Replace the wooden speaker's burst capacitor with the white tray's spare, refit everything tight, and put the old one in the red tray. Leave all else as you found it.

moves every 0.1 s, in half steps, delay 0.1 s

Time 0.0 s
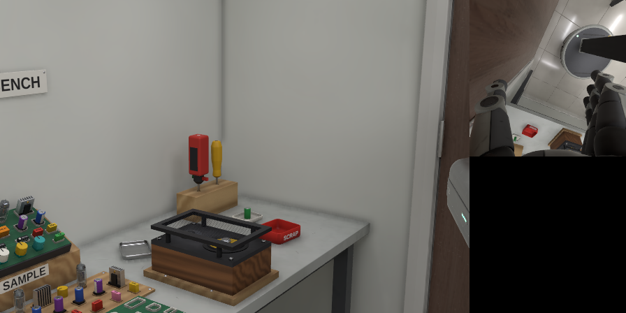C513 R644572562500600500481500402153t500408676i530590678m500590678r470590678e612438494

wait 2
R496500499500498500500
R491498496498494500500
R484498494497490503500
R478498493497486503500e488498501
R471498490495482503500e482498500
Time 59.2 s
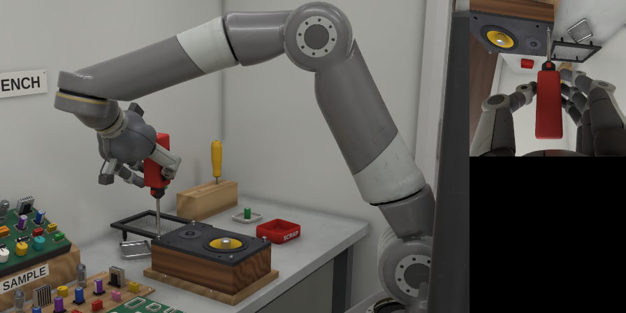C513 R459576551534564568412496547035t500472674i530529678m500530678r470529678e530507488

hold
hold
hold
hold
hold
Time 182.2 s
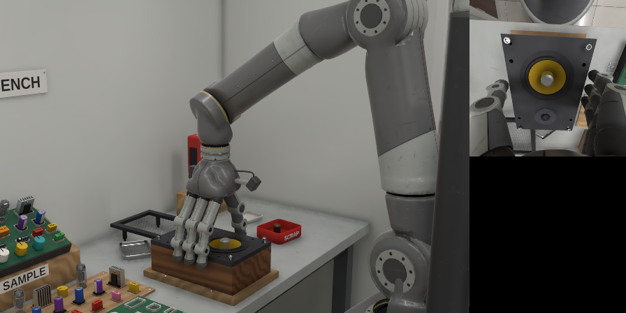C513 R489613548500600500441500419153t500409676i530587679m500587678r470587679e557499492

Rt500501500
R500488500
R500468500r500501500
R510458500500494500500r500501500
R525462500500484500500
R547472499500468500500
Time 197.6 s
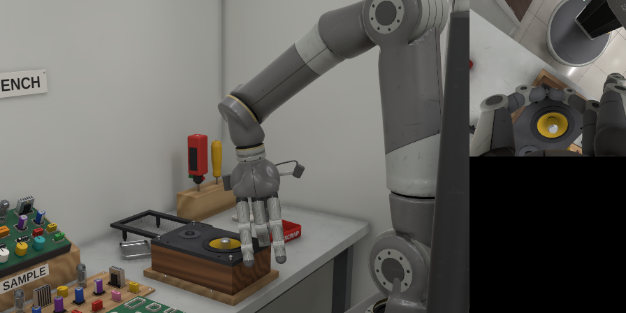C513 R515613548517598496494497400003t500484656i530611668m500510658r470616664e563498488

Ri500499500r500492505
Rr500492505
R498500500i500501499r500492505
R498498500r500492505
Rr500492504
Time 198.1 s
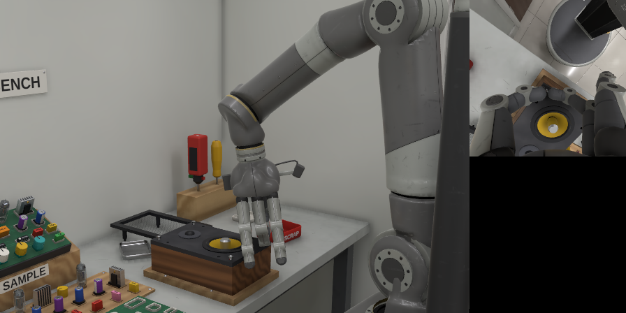C513 R515613548517598496494497400003t500485656i530603673m500511659r470605671e563498488

R498498500
R500498500
Rt500504499i500506496m500493497
Rt500502500i500508495m500496499r500503498
Rt500500501i500511493m500498500r500508496
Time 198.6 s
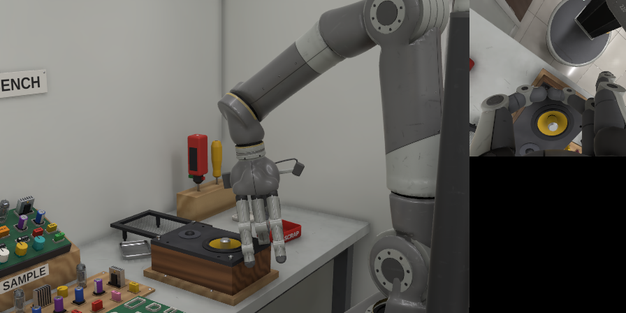C513 R515612548517598496494497400000t500486656i530603673m500510659r470597675e563498487

R500502500i500511492r500511494
Ri500509493r500511494
R500498500r500508495
R500492500t500501500i500507495r500506496
R504488501t500502500m500497499
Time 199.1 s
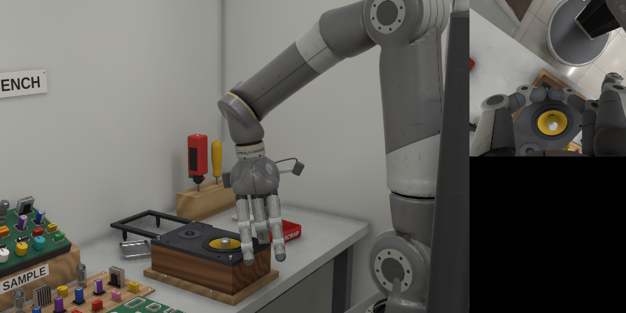C513 R515612548517598496494496400002t500485657i530612668m500510659r470610668e563498487

R513488501t500503499m500497499
R516492500t500504498m500496498
R515496501t500505498i500501499m500495498r500499501
R510494500m500494497r500498502
R506498499t500504498i500499500m500494497r500497502
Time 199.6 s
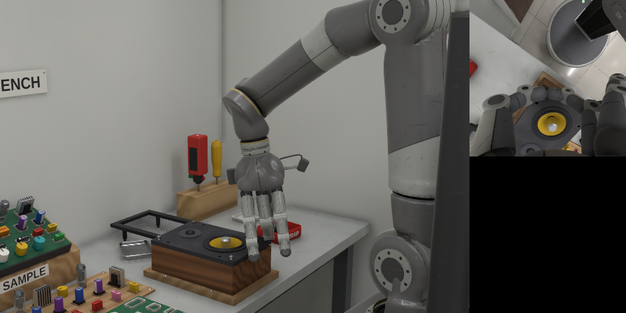C513 R518610548517598496494497400000t500487657i530616665m500507659r470613666e565498485

Rt500504498m500494497r500496502
Rt500505498i500501499m500493497r500498501
Ri500503498m500492496r500496502
Rt500505497i500503498r500496502
Rt500506497i500502498m500490495r500495503
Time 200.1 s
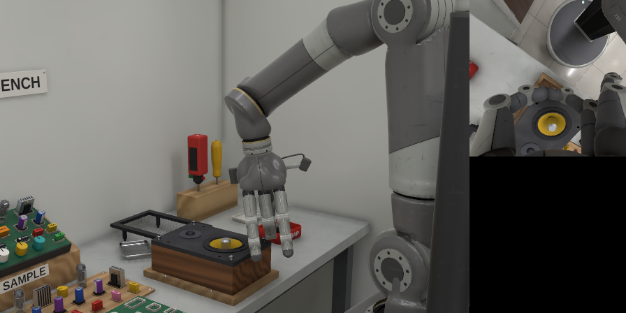C513 R518610548517598496494497400000t500488657i530611668m500506659r470608669e565498485

Rt500505498i500497502m500493497r500492504
Rt500501500i500494504m500499500r500492504
Rt500500499i500495503m500500499r500496502
Rt500500499i500500499m500500499r500504499
Ri500503498m500499499r500508496
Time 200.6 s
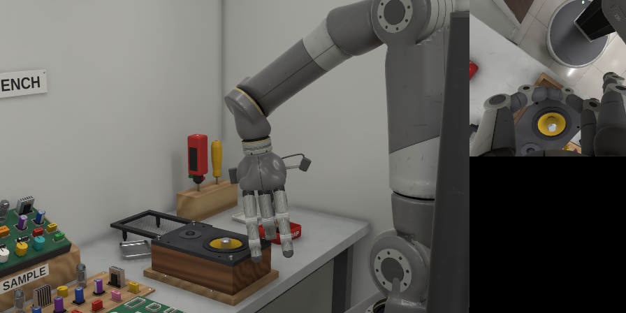C513 R518610548517598496494497400000t500487657i530607671m500508659r470599674e565498485

Ri500502499r500508496
Ri500500499r500505497
Ri500501499r500504498
Rt500501500i500501499r500502498
hold
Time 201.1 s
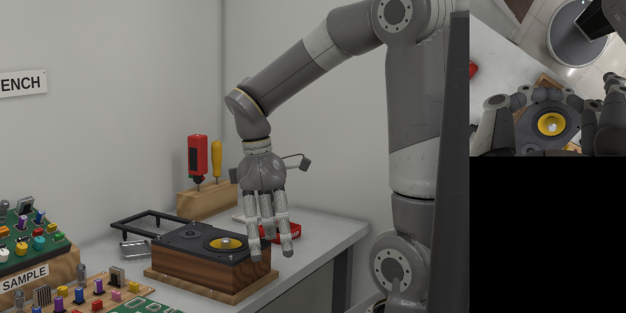C513 R518610548517598496494497400000t500487657i530610668m500508659r470609669e565498485

Rr500501499
hold
hold
R504504499m500498499
R506510501
R506512501
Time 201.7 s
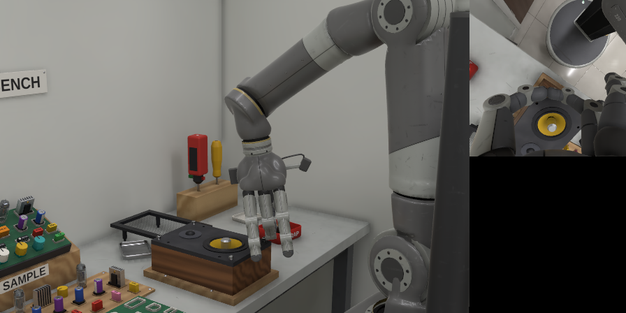C513 R518610548517598496494496400000t500487657i530610668m500508659r470610668e565498485

R504512499
R502510500t500502499
R500506500
R500504500
R500502500
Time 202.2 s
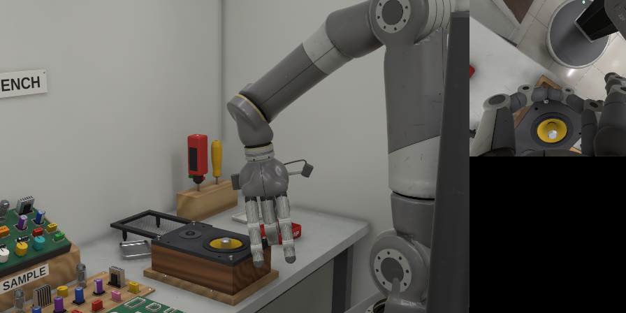C513 R519613548517598496494496400000t500487657i530610668m500508659r470610668e565498486

hold
hold
Rt500501500
hold
hold
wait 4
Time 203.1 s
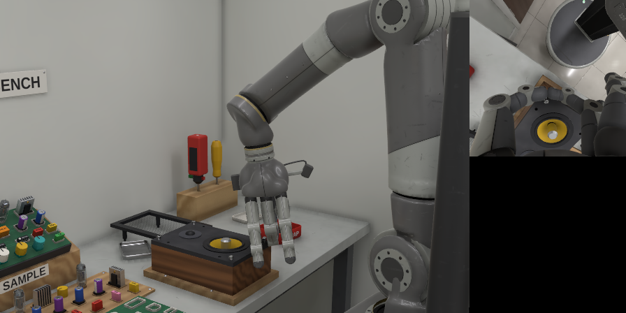C513 R519613548517598496494497400000t500488657i530610668m500508659r470610668e565498486

hold
hold
hold
hold
hold
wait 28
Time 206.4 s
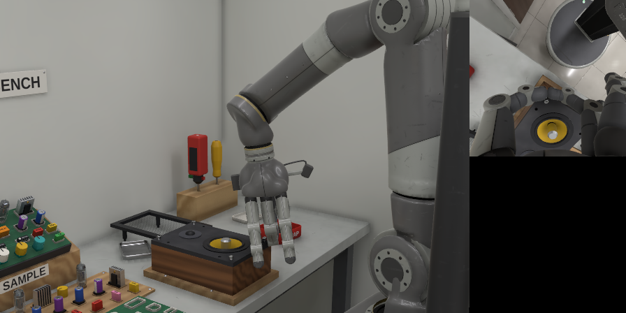C513 R519613548517598496494497400000t500488657i530610668m500508659r470610668e565498486

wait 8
Rt500500499
hold
R498502500
R496502501t500501500
R494502501
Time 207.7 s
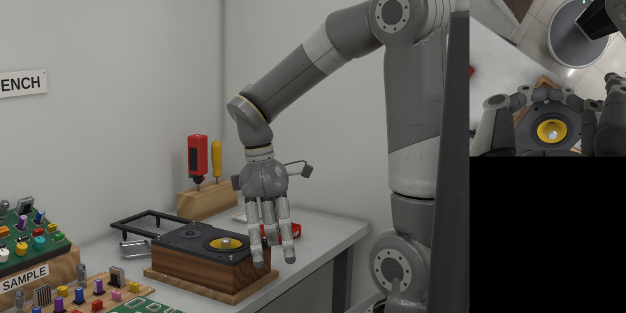C513 R519613548517598496494497400000t500487657i530610668m500508659r470610668e565498486

R494502501
R494502501
hold
R497502503
R497502503t500503499i500501499m500495498r500501499
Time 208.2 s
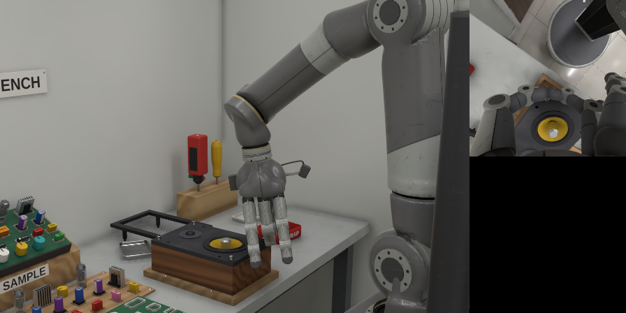C513 R518613548517598496494497400000t500488656i530610668m500507659r470610668e564498487

R497502503t500506497i500498501m500490494r500498501
R497502503t500508496i500494504m500487492r500493504
Ri500492505r500492505
Ri500492505m500487492r500492505
Ri500493504r500492504
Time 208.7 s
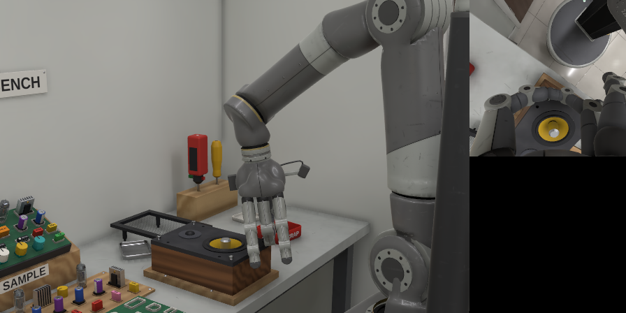C513 R518613549517598496494497400000t500490656i530605672m500507659r470604671e564498487

Ri500494503r500493504
Rr500494503
R496502501i500497501
R495502503i500497501
Ri500497501
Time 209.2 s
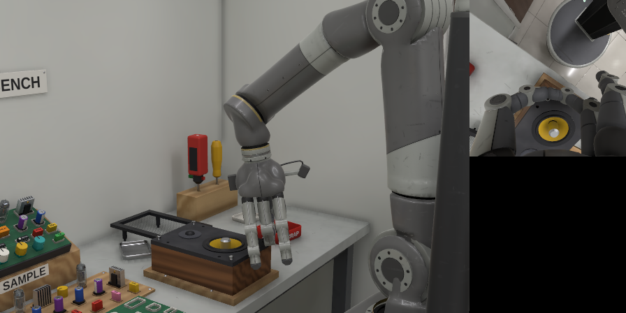C513 R518613549517598496494497400000t500490656i530597675m500507659r470596676e564498487

R495502503r500499500
R493502504
hold
Rm500486492
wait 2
Rt500506497
hold
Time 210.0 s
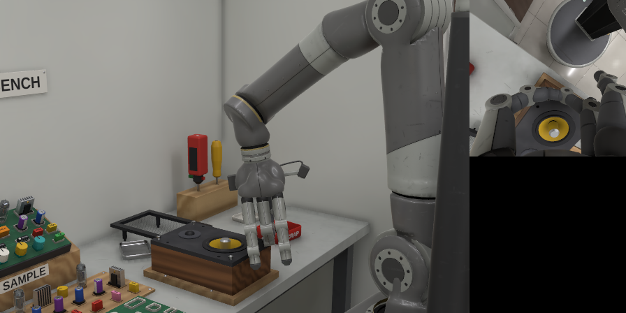C513 R517613549517598496494497400000t500491656i530595676m500506658r470595676e564498487

hold
hold
hold
hold
hold
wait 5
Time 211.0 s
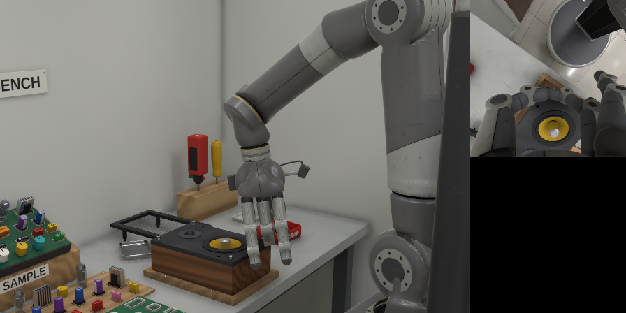C513 R517613549517599496494496400000t500491656i530595676m500506659r470595676e563498487

hold
hold
hold
hold
hold
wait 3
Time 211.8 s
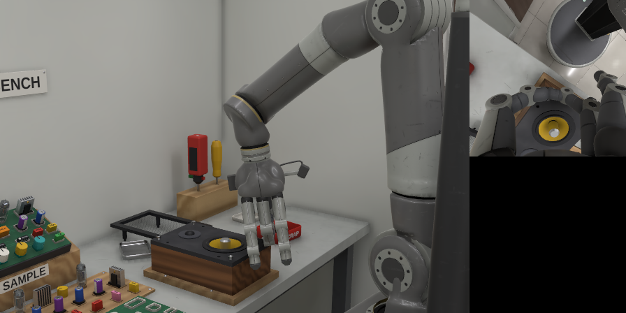C513 R517613549517599496494496400000t500491656i530595676m500506659r470595676e563498487

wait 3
Rt500507497
hold
hold
Rm500486492
R495502503
hold
hold
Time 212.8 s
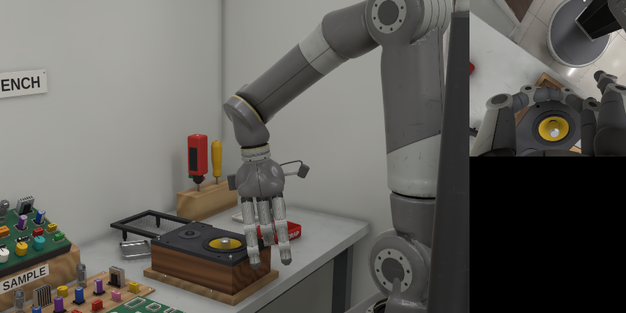C513 R517613549517599496494497400000t500491656i530595676m500506659r470595676e563498487

hold
hold
hold
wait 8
Rt500507496
R493502504
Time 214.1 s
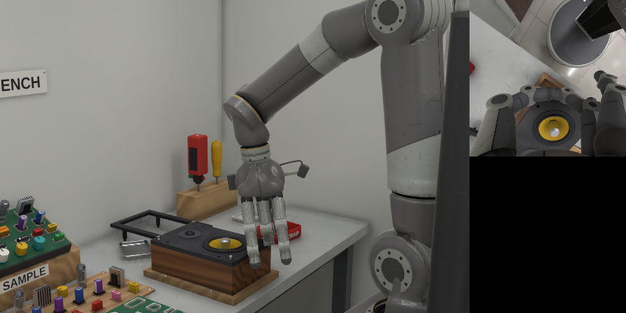C513 R517613549517599496494496400000t500491656i530595676m500507659r470595676e563498487

hold
R493504504
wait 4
R493504504
hold
hold
hold
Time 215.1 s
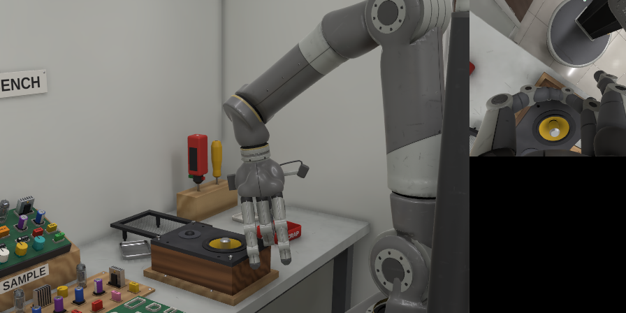C513 R517613549517599496494497400000t500491656i530595676m500508659r470595676e563498488

hold
hold
hold
hold
hold
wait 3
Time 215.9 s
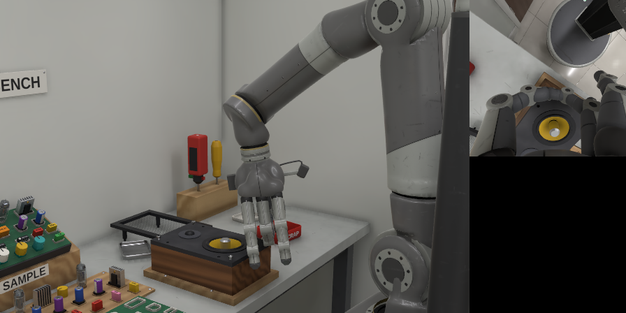C513 R517613549517599496494497400000t500491656i530595676m500508659r470595676e563498488

hold
hold
Rm500484491
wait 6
R498502500t500504497i500503499m500487493r500503499
R501502498t500495500i500514493m500499497r500513493
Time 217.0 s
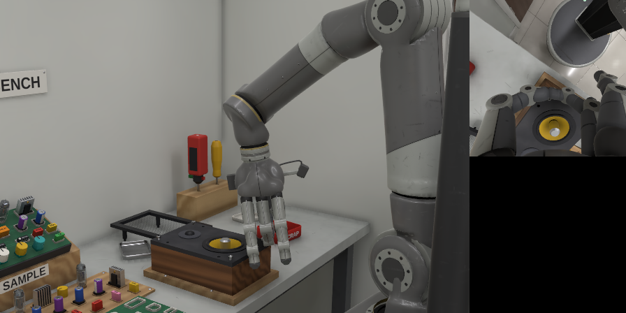C513 R517613549517599496494497400000t500491656i530595676m500508660r470595676e564498487

R508500498t500485501i500522487m500514500r500521488
R510496498t500482502i500521487m500519501r500526483
R505478497500502502500i500516489
R498460499502506508500t500491501i500511491r500511491
R491440498506512517500
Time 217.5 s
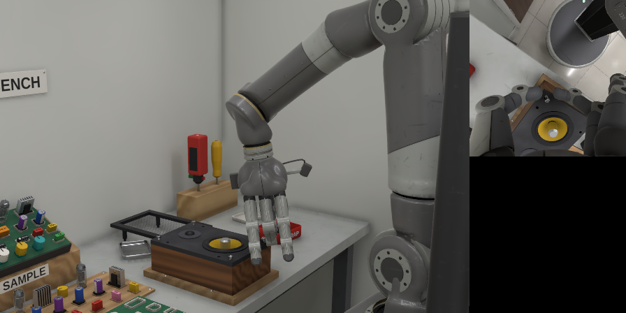C513 R518610548515599496494497400026t500475658i530621661m500524660r470623659e567497484

R485432497508518523500r500501499
R489448496504514518500r500503497
R494474499502508510500r500503497
R496490501
R498496500500502502500r500503497
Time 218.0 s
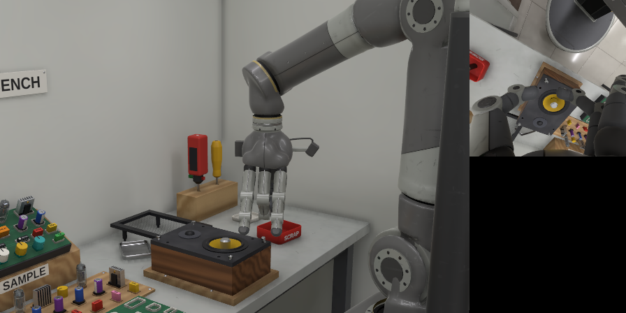C513 R515598548501600500482500402031t500472658i530623659m500525660r470623659e574497475

R498498500
hold
hold
hold
hold
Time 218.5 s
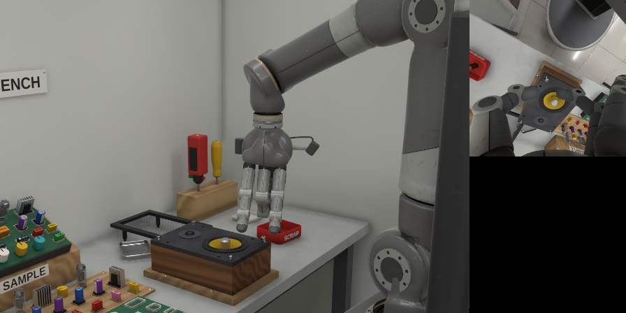C513 R515597548500600500482500402031t500472658i530623659m500525660r470622659e574497475

hold
hold
hold
hold
hold
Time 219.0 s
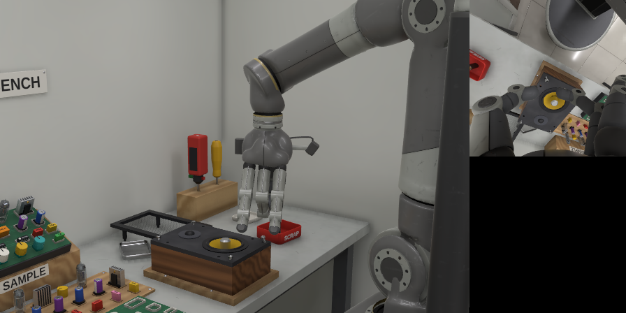C513 R515597548500600500482500402031t500472658i530623659m500525660r470622659e574497475

hold
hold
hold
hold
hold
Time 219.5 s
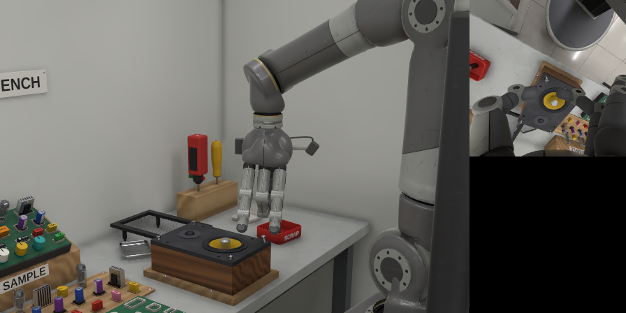C513 R515597548500600500482500402031t500472658i530623659m500525660r470622659e574497475

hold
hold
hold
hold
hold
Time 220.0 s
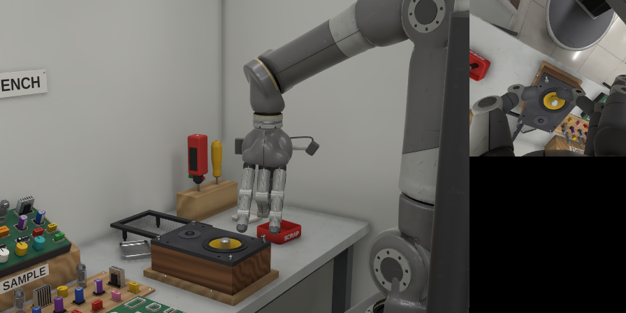C513 R515597548500600500482500402031t500472658i530623659m500525660r470622659e574497475

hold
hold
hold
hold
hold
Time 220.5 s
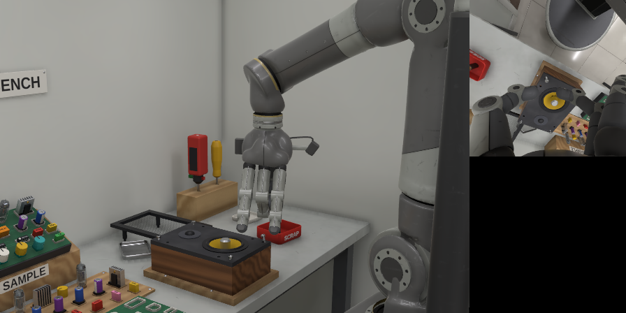C513 R515597548500600500482500402031t500472658i530623659m500525660r470622659e574497475

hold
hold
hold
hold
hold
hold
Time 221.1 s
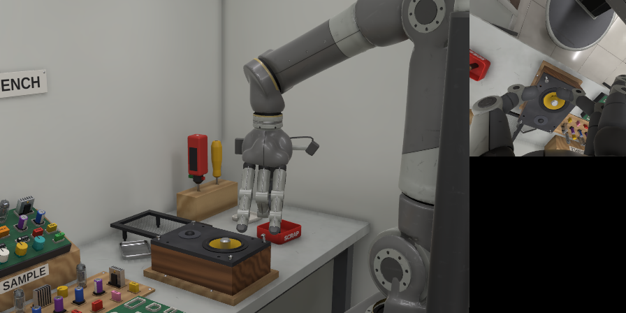C513 R515597548500600500482500402031t500472658i530623659m500525660r470622659e574497475

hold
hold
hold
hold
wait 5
R500502500500510500500
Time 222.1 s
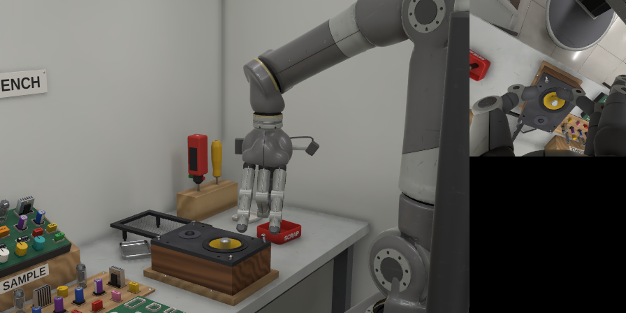C513 R515597548500600500482500402031t500472658i530623659m500525660r470622659e574497475

R500504500500520500500
R500506502500526500500
R500506502500530500500
R498506500500534500500
R498506500500534500500
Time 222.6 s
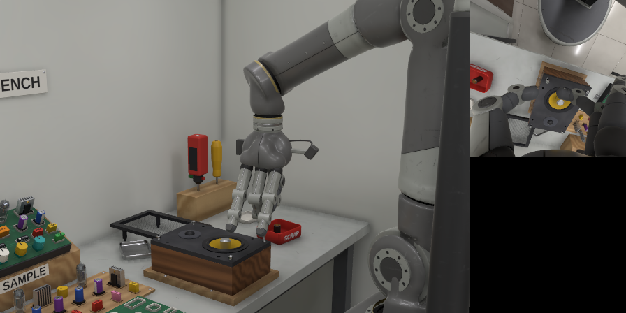C513 R515599548500600500457500410031t500472658i530623659m500525660r470622659e574497475

R500508500500532500500
R500508502500532500500
R499506502500532500500
R499504502500530500500
R500504500500522502500
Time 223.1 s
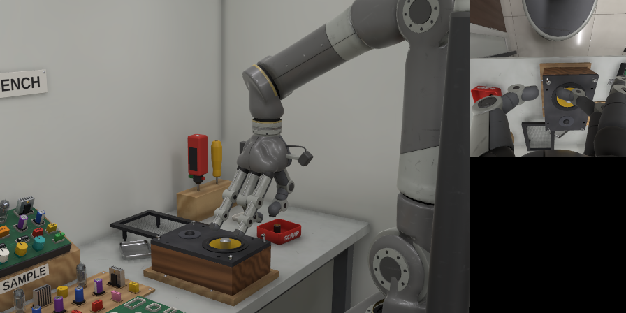C513 R515600549500600500432500427031t500472658i530623659m500525660r470622659e573497476

R500502500500514502500
hold
R500500500500502500500
hold
hold
hold
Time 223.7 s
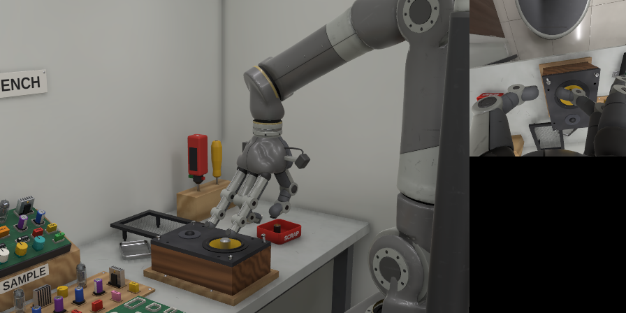C513 R515601548499600500427499432031t500472658i530623659m500525660r470622659e573497476

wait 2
Rt500505500i500502498m500495500r500502498
hold
Rt500505500m500495500
Rt500503500m500497500r500503497
Rt500504498i500501499m500491496r500502498
Rt500501500i500503497m500499500r500504497
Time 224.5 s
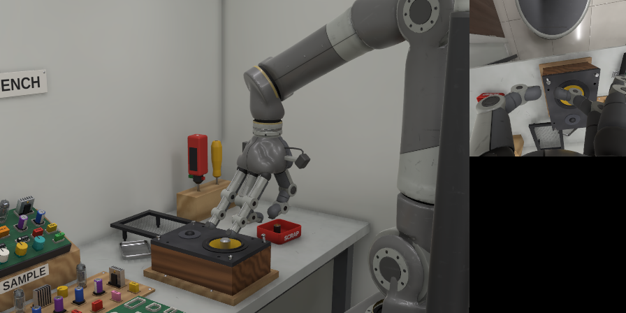C513 R515601548499600500427499432018t500477658i530622660m500519659r470621660e573497476

Rt500505497i500501499m500491496r500502498
Rt500500501i500504496m500504502r500504496
R500502500500496498500i500505496r500502498
R498504500497486495500
R496506501496476493500
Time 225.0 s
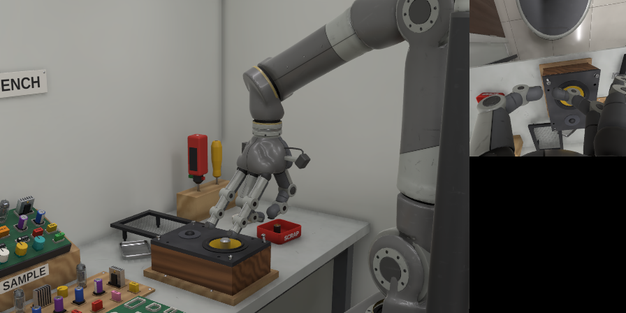C513 R515601548501600499430500428017t500479658i530624658m500519660r470624657e572497477

R496506501496470491500i500501499
R498506499494470491500
R496508501494470491500
R496508501496470491500
R496508499498470490500
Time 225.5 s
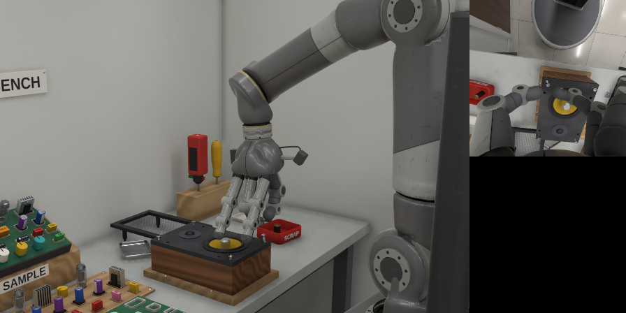C513 R514603549510599496451501413018t500479658i530625657m500520660r470624657e568497482

R498506499498470490500
R498506499498468490500
R498508499498468490500
R496508499500470490500
R496508499500470490500
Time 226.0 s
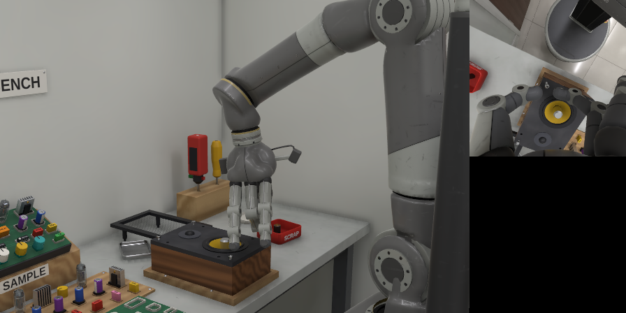C513 R513605548521598499482502402018t500479658i530625657m500520660r470624657e564498486

R498506499500470490500
R500510498500474490500
R502518500501480494500
R504524501501488496500
R506522501
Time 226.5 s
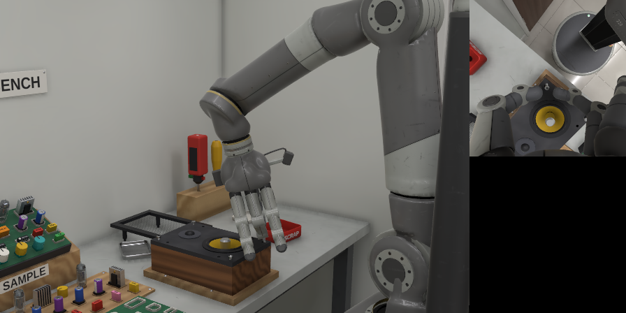C513 R514609548528596504504503400018t500479658i530625657m500520660r470624657e561498488

R504518501
R506516501
R504512501
hold
hold
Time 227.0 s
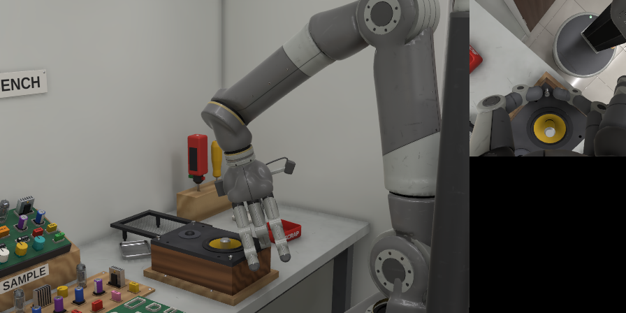C513 R515613548528596504504503400018t500479658i530625657m500520660r470624657e560498489

hold
hold
hold
hold
hold
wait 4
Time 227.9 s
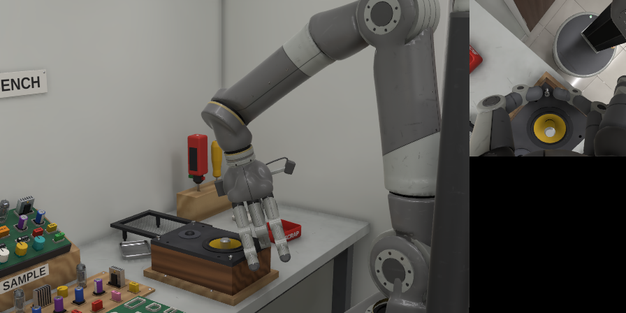C513 R515613548528596504504503400018t500479658i530625657m500520660r470624657e560498489

hold
hold
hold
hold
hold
